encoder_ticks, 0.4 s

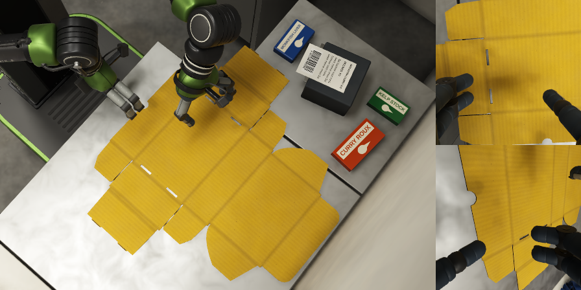R joints -44 -14 108 1 -96 44, 373 -22 859, 62 0 -79, 79 0 62, 45, tips 0 -32 130, 12 31 131, -12 31 131. L joints -9 1 98 38 -86 86, 504 89 880, 24 0 -97, -17 -99 -4, 80, tips 0 49 145, 12 -48 147, -12 -48 147. Torso joints 721. Base. Camera 764 -189 2030, -16 19 -97, 76 65 1
1552,1889,3282,2060,958,2547,45,0,-32,130,12,31,131,-12,31,131,1943,2056,3158,2478,1066,3027,80,0,49,145,12,-48,147,-12,-48,147,721,0,0,2048

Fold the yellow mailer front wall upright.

1476,1985,3106,2064,1040,2620,46,0,-32,129,12,31,131,-12,31,131,1908,2117,2947,2488,1202,2956,80,0,49,146,12,-48,147,-12,-48,147,721,0,0,2048
